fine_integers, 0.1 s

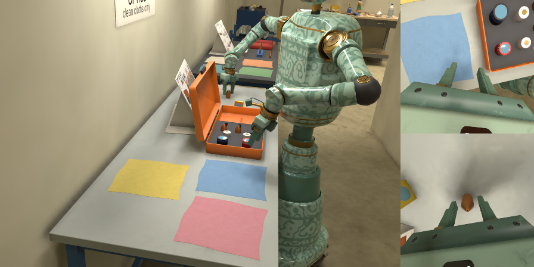R 212 -577 37, 0 0 -100, -92 -39 0, 48. L 374 295 125, 23 -25 -94, -73 -68 0, 48. Base. Camera 901 1540 726, -22 -89 -40, -97 22 5
21217,-57692,3689,-26182,17356,62,4812,37410,29464,12520,27154,-11810,4774,4798,0,0,0

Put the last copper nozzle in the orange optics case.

21133,-57636,2773,-26173,17354,11,4812,37394,29466,12520,27149,-11808,4774,4798,2,1,-5
